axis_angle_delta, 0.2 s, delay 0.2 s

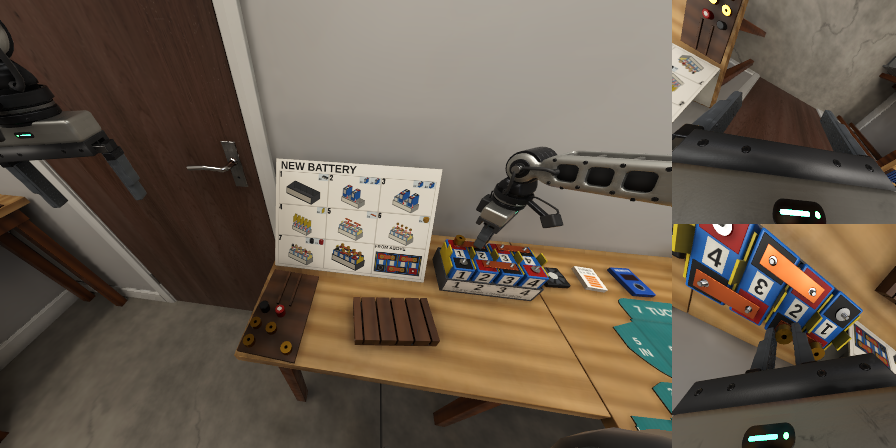R 445 -450 120, 0 0 -100, -48 88 0, 22. L 490 320 322, 0 0 -100, 0 100 0, 110. Base. Camera 122 -14 534, 73 -13 -67, -17 -98 0

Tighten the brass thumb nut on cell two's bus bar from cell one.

right rotation: 0.00 0.00 1.00 29.0; gripper: 3.8
left position: 0.0 0.0 0.0
base: 0.0 0.0 0.0
